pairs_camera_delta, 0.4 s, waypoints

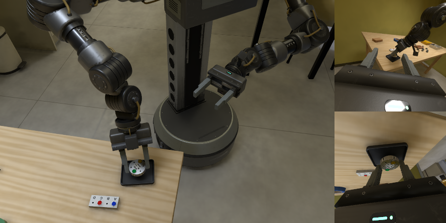R -88 159 746, 13 93 35, 98 -18 12, 49. L 116 -37 740, -67 60 -44, -74 -49 46, 66. Camera 707, -3 -66 -75

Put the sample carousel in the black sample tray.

R: position x=+0 y=+7 z=+8 rotation rx=+0.0 ry=-0.1 rz=+0.0 grip=-10 | L: position x=+0 y=+0 z=+0
